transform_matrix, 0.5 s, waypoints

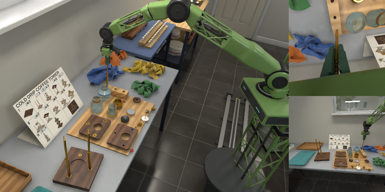R 1049 -325 248, 0 0 -100, 31 95 0, 10. Base. Camera 999 1159 1189, -12 -77 -63, -99 7 10
matrix: -0.950 0.311 0.000 1.049 0.311 0.950 -0.001 -0.325 0.000 -0.001 -1.000 0.248; gripper: 0.010
base: 0.000 0.000 0.000

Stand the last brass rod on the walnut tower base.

matrix: -0.950 0.311 0.000 1.049 0.311 0.950 -0.001 -0.325 -0.001 -0.001 -1.000 0.262; gripper: 0.000
